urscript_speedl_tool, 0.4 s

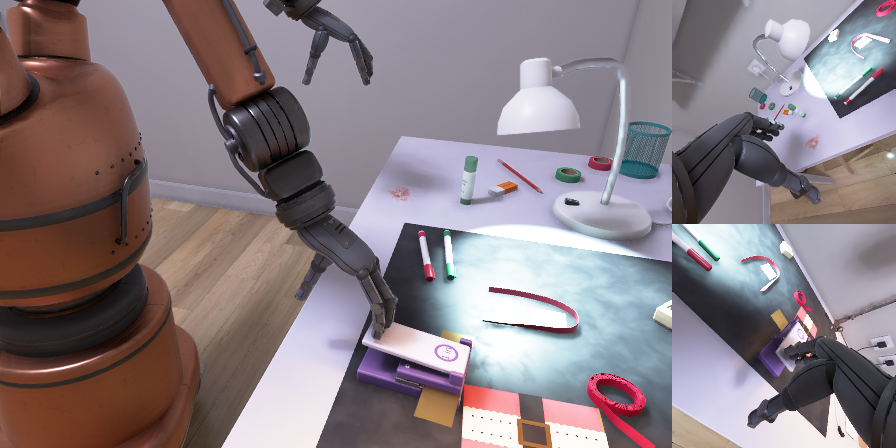R 8 376 478, -13 99 -5, 92 11 -37, 81, tips 13 -10 103, 17 89 104, 2 89 103, -11 90 102. L 2 216 881, 0 100 0, -100 0 -5, 81, tips 13 10 103, 18 -89 104, 3 -89 105, -11 -90 102. Camera 356, 0 49 87, 100 0 0

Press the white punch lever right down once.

speedl(in_tool([0.003, -0.001, 0.017, 0.00, 0.00, 0.00]), a=5) # right
rq_move(0) # right
set_thumb([0.000, 0.000, 0.000]) # right
set_index([0.000, 0.000, 0.000]) # right
set_middle([0.003, 0.002, 0.003]) # right
set_ring([0.000, 0.000, 0.000]) # right
speedl(in_tool([0.000, 0.000, 0.000, 0.00, 0.00, 0.00]), a=5) # left
rq_move(0) # left
set_thumb([0.000, 0.000, 0.000]) # left
set_index([0.000, 0.000, 0.000]) # left
set_middle([0.000, 0.000, 0.000]) # left
set_ring([0.000, 0.000, 0.000]) # left
